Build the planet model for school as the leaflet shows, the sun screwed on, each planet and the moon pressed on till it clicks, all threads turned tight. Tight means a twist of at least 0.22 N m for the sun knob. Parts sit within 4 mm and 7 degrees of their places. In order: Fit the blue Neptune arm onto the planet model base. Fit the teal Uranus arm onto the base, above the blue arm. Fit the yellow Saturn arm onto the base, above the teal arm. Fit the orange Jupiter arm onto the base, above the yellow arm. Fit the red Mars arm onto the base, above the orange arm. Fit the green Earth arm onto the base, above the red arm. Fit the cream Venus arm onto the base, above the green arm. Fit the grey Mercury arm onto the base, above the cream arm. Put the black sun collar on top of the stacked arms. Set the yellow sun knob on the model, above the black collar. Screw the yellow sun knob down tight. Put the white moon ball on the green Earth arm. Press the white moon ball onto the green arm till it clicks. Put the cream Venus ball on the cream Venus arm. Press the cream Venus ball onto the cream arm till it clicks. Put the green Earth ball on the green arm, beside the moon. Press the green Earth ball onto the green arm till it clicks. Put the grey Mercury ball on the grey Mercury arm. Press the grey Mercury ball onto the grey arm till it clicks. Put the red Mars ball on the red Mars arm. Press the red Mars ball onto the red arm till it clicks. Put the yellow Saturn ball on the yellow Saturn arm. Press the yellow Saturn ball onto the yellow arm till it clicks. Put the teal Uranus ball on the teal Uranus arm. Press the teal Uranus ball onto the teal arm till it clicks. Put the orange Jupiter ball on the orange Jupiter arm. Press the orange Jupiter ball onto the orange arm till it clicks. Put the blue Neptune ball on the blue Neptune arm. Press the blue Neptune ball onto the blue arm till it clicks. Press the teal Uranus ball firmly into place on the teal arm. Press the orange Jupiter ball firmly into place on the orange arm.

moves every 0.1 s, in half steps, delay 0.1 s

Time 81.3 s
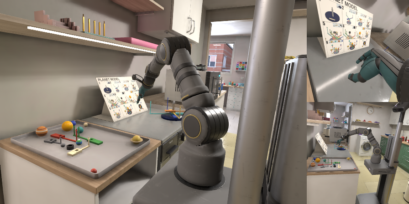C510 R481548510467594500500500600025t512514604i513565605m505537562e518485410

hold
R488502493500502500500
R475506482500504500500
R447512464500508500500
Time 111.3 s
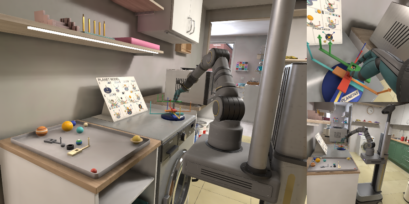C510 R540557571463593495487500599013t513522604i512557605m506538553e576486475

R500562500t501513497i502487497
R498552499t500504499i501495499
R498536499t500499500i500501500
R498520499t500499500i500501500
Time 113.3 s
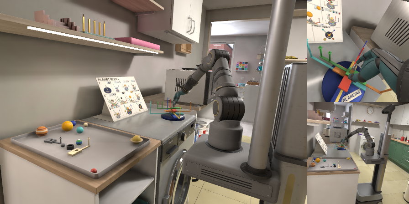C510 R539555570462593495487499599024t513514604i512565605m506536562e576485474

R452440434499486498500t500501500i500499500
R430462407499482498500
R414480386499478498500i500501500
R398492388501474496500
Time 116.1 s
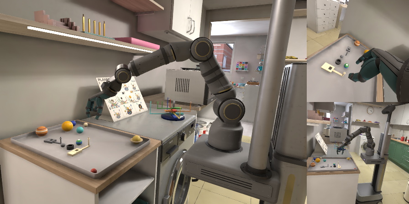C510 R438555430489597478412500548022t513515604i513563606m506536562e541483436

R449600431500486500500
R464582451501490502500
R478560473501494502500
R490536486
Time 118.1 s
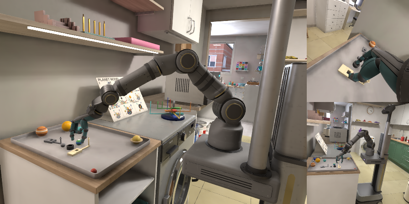C510 R430572420490597478409500541022t513515604i513563606m506536562e530493431

R503528503
R501538504498498501500
R501544502
R501544504t500502500i500496500
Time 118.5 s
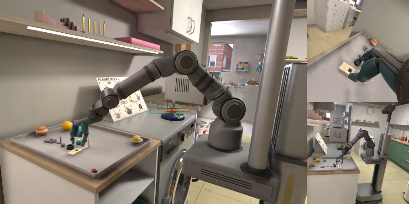C510 R430577420490597478409500541022t513515604i513563606m506536562e529495431

R501536502t500505500i500494500
R501524502i500494500
Rt500504500i500494500
R501506502t500503500i500499500
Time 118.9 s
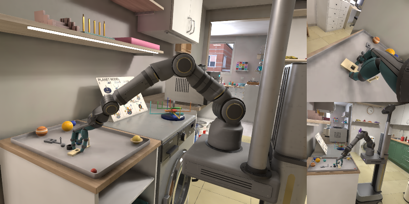C510 R430582420490597477408500540015t513519604i513558606m506536562e527497430

Rt500502500i500496499
Rt501508498i502490497m500500499
Rt501515496i502483495m500500497
Rt501517495i502483494
Ri502483495m500500497
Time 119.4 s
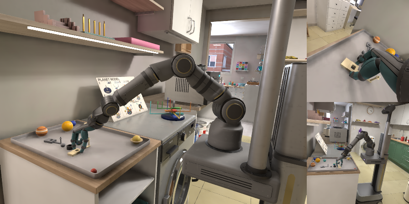C510 R430582420490597477408500540013t513520604i512556605m506536560e527497430

Rm500500497
R501492502
R501484502501500498500m500500497
R501466504
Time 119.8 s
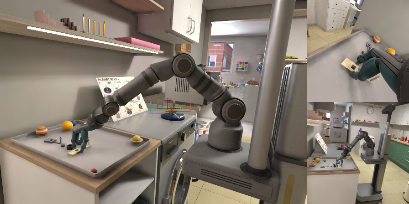C510 R430582420490597478408500540013t513521604i512556605m506536556e527496430

R503446505502502499500
R512430515500508500500m500500498
R525422533500516500500
R544430559500528500500
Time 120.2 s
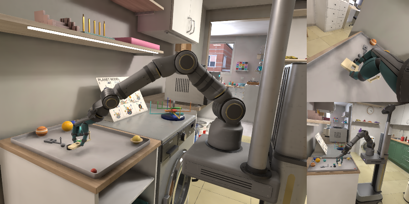C510 R432572422490597478410500543013t513521604i512556605m506536554e531492431

R564444587500542500500i503482494m500501499
R580458607500552500500
R591468625500560500500
R593474633500564500500
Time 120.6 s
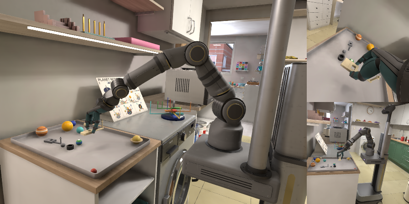C510 R443565437484597482423500564013t513521604i512556605m506537553e541483430

R588478636500568500500
R578480639499568498500
R568480641499568498500
R565480644501568498500
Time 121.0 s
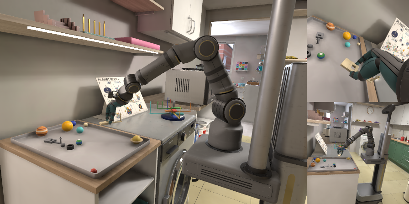C510 R455561458479597487451501587013t513521604i512556605m506537553e548479430

R567478646502568499500
R574478646502568499500
R582478646502566499500
R592480645502566499500
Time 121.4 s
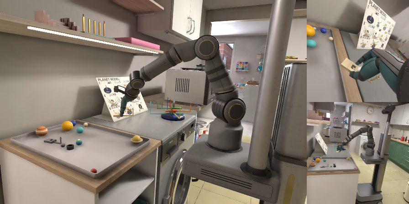C510 R466558481476597496486500599013t513521604i512556605m506537553e550478433

R602480643502566499500
R609480639500568500500
R614478635500568500500
R621478631499568498500
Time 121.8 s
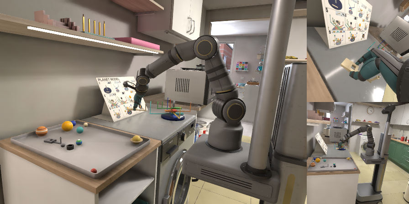C510 R483555504476597505522500597013t513521604i512556605m506537553e551478436

R626478626501566498500
R629478619501566498500
R628478617502566499500
R620478619500566500500
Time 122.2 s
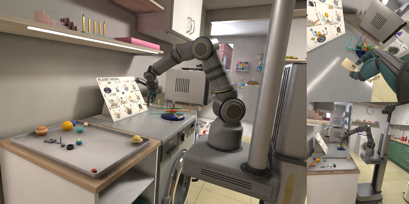C510 R503551523480597513556500583013t513521604i512556605m506537553e550478441

R611480624500566500500
R603480630500566500500
R597480634502566499500
R595480632502566499500
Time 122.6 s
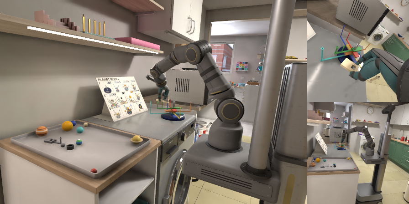C510 R520548544486597519582500557013t513521604i512556605m506537553e543484451

R594482630502564499500
R585488620502560499500
R575498604502550499500
R556506578500538500500
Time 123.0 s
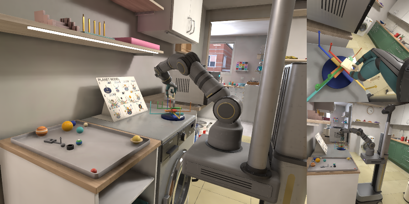C510 R534546563494597523596499527013t513521604i512556605m506537553e540497469

R536512550500524500500
R519512526
R507508513
R501504504502502499500
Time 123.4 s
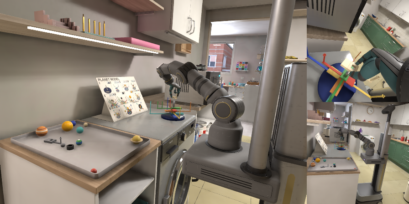C510 R539548570497597523599500516013t513521604i512556605m506537553e541505478

hold
hold
R500498500
hold
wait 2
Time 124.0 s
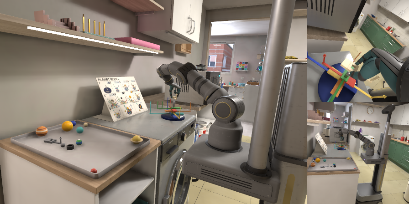C510 R539548570497597524599499516013t513521604i512556605m506537553e541505478

hold
R499500498
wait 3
R499502498
R501506498500498500500
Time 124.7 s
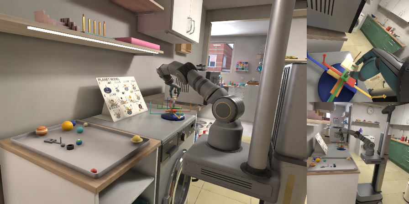C510 R539548570497597524599499516013t513521604i512556605m506537553e541505478

R501514496502498499500
R501522496501498498500
R501530496
R501538498
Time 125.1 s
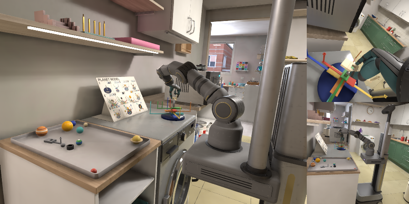C510 R539550569497597525599499517013t513521604i512556605m506537553e540504476

R499544498
R500548500t500517495
R500550500
R500550500t500512497i502487496
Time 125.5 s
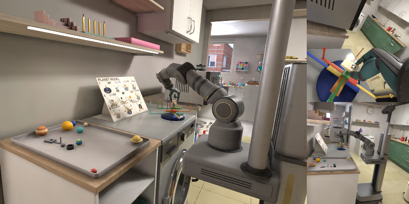C510 R539557569498597525599498517013t512521604i512556605m506537553e539505476

R500542500t501504499i501495499
R499532498t501499500i500501500
Rt500499500i500501500
Rt500498500i500502500
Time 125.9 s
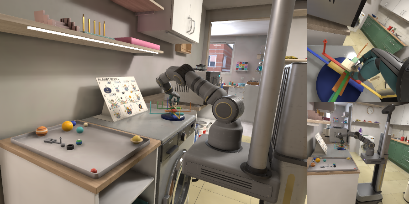C510 R539564569498597525599498517015t513519604i512557605m506537553e538507476

Rt500498500i500502500
Rt500494500i500506500m500500501
Ri500507500m500499505
Rt500497500i500505500m500499506
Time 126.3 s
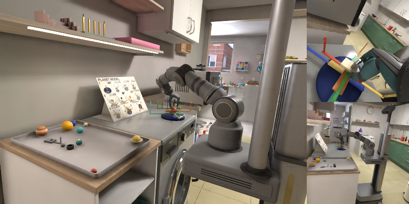C510 R539564569498597525599498517021t513516604i512562606m506537554e538507476

Rm500499506
Rm499500505
hold
hold
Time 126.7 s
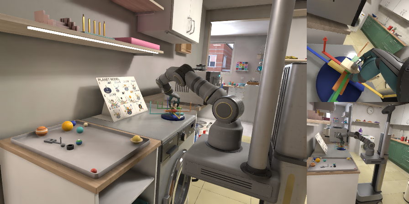C510 R539564569498597525599498517024t513514604i512565606m505536561e538507476

R501490502
R500478500
R498456501
R495436497500498500500
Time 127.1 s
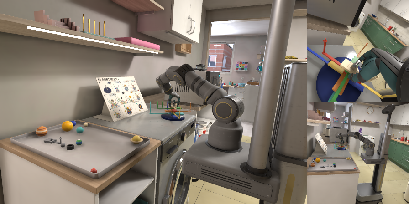C510 R539562569498597525599498517024t513514604i512565606m505536562e538506476

R482426488500494500500
R464424474502488499500
R434440453502480501500
R406460434502472501500t500499501
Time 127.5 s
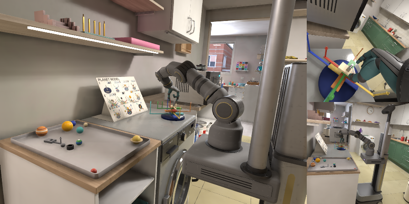C510 R534550566496597525598498522024t513514604i512565606m505536562e538501472

R393478425502466501500
R393490425502466501500e488462433
R411496439502472501500
R434500455501480502500
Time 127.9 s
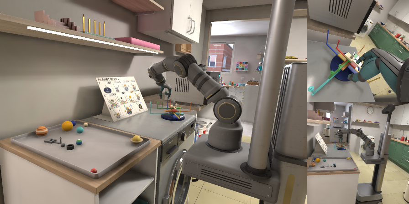C510 R518547554491596526592498539025t513513605i512565606m505536562e536495461

R462500473
hold
R493500496500498500500
hold
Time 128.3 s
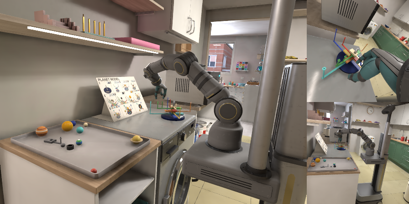C510 R513548551489596525590499543025t513513605i512565606m505536562e536494458

hold
hold
B500502500
B501510500
B502523500
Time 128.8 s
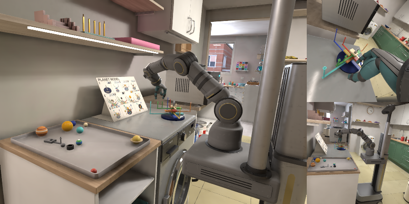C510 R513548550489596525590499544025t513513605i512565606m505536562e535494457

B504536500
B505546500
B506555500
B507562500
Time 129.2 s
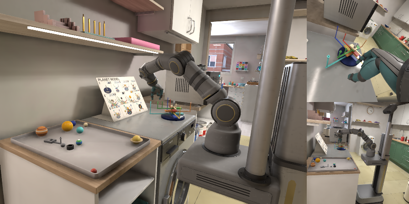C510 R504548538489596525590499544025t513513605i512565606m505536562e525494442

B507567501
B507568501
B507567500
B507563500
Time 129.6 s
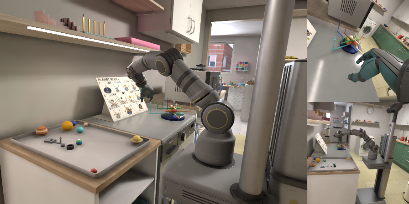C510 R488548515489596525590498544025t513513605i512565606m505536562e509494420

B506557500
B505548500
B504537500
B502525500
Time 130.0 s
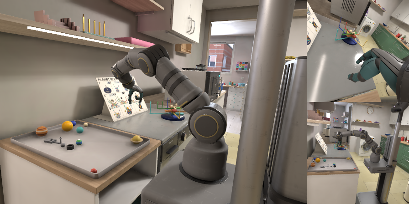C510 R475548496489596526590498544025t513513605i512565606m505536562e497494403

B501512500
hold
hold
hold
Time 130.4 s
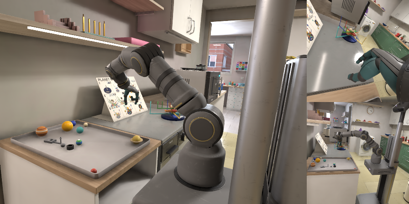C510 R473548493489596525590498544025t513513605i512565606m505536562e496494400

hold
R490502494500496500500
R478506485500492500500
R452512467501486502500
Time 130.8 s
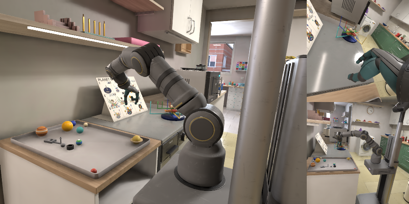C510 R472548492489596525590498544025t513513605i512565606m505536562e496494400

R429518450502478501500
R404526434502470501500
R387530422502464501500
R376532415501462502500
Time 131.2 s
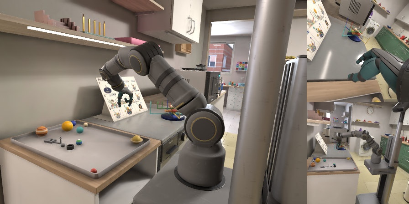C510 R461551484485596525584498555025t513513605i512565606m505536562e494493394

R374532413501462504500
R371534412501460504500
R372534414501460504500i500501500
R371534412501460504500
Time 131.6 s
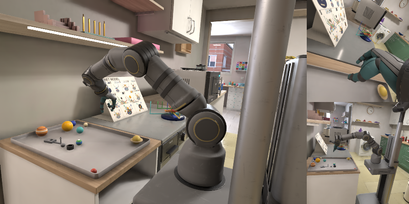C510 R441556471479595522570499571025t513513605i512565606m505536562e490495388

R372532414501460504500
R371534412501460504500
R372534414501460504500
R374536413501460504500
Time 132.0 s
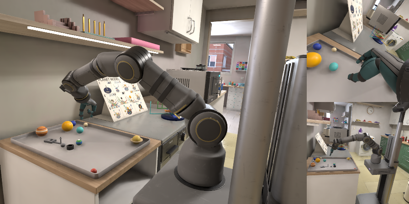C510 R420561456473595517553499585026t513513605i512566606m505536562e485501384

R377536418501462504500
R394538428501466504500
R413538442499472504500
R442534461
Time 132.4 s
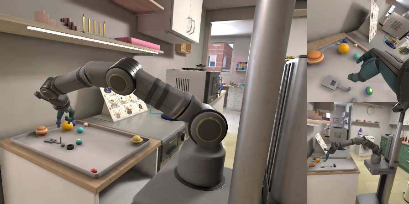C510 R401567443469594512535499594026t513513605i512566606m505536562e479510382

R465526476499488502500
R483516490
hold
R498502501
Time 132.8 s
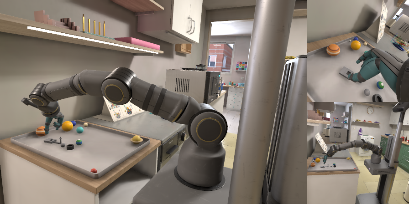C510 R395572439468594510528500596026t513513605i512566606m505536562e478514383

hold
hold
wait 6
R503506503
R503514503
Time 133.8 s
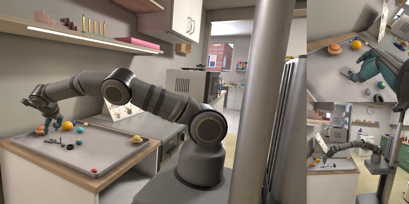C510 R395572439467594509528500596026t513513605i512566606m505536562e478514383

R503528503
R501540502t500502500i500498500
R501546502
R501546502t500504500i500497500
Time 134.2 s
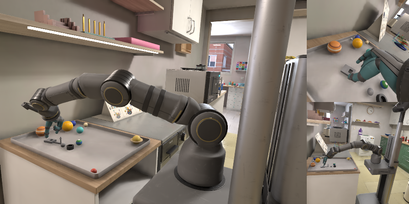C510 R395577439467594509528500596024t513514605i512565606m505536562e477516382

R501536502t500506500i500494500
R502524501t500506500
R501512502t500506500i500494500
Rt500506500i500494500
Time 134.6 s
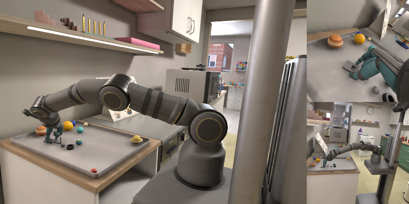C510 R395582440467594509528500596016t513520605i513560606m505536562e476519382

Rt500506500i500494500
Rt500505499i500495499
Rt501512497i502489497m500500498
Rt502518494i503483494m500500497
Rt502519494i503482494
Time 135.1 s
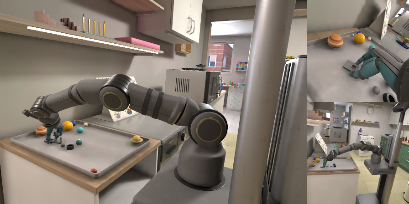C510 R395582440467594509528500596013t513522605i513557606m505536561e476519383

Rt501520493i502481494m500500497
R501496502502502501500
R502486501m501500497
R502468501
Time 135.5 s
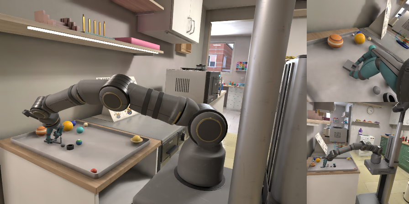C510 R395582440467594510529500596012t513522605i512557605m505536558e476519382

R505444503500500500500
R518428512500498500500m500500498
R538422527500496500500
R565430551500492500500
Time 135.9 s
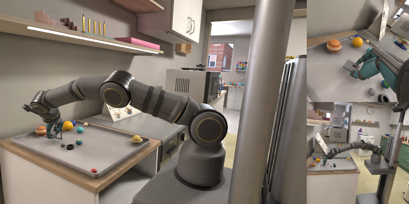C510 R396574441467594510529499596012t513523604i512557605m506536555e479512382

R593444573500490500500m500501498
R616458589499488498500
R632468600499486498500
R637474605499486498500
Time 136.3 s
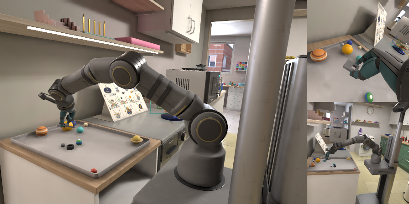C510 R410565452466594509523499597012t513523604i512557605m506537553e488497383

R640476608500484500500
R640478608500484500500
R642478608498484501500
R640478608498486501500
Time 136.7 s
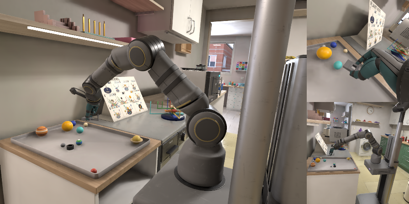C510 R432561468466594506514499599012t513523604i512557605m506537553e500486390

R640476608500486500500
R640476608500486500500
R640474608500484500500
R640474608500484500500
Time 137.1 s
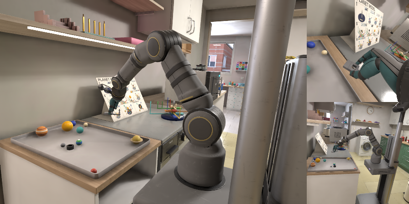C510 R454558485465594502507500600012t513523604i512557605m506537553e513482400

R640474608502484499500
R640474610502484499500
R642476610500484500500
R642476610500484500500
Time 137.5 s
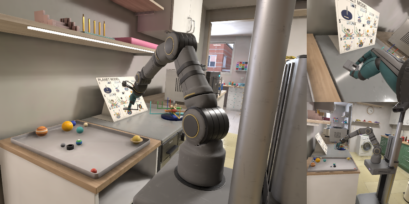C510 R475554502466594500498500600012t513523604i512557605m506537553e527483411

R642476610500484500500
R636476603500486500500e580552568
R626478595502486499500
R605482578502490501500
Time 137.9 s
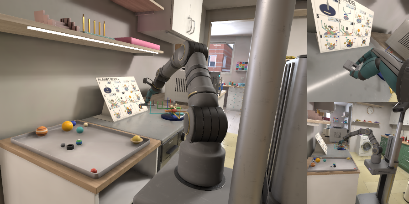C510 R497551519466594496489500599012t513523604i512557605m506537553e539490422

R577488558502492501500
R549492537
hold
hold
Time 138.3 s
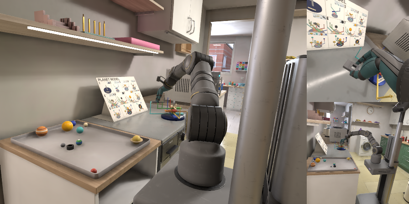C510 R510549528466594495485499599012t513523604i512557605m506537553e544497428

hold
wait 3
R496500499
hold
hold
